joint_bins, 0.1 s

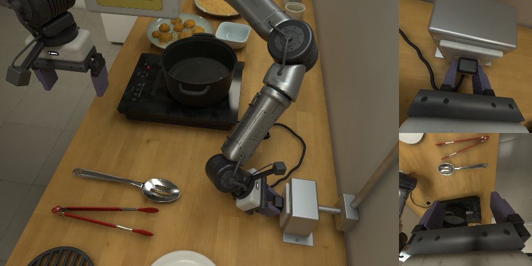R joints 106 5 -89 72 104 -97 68, 549 55 1310, 0 0 -100, 0 -100 0, 94. L joints 82 44 -122 77 54 -86 140, 557 482 969, 0 75 -66, 100 1 1, 33. Torso joints 475. Camera 968 364 1714, -63 -11 -77, -16 99 0

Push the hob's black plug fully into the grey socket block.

128 128 128 128 128 128 128 255 128 128 128 128 128 127 128 144 128
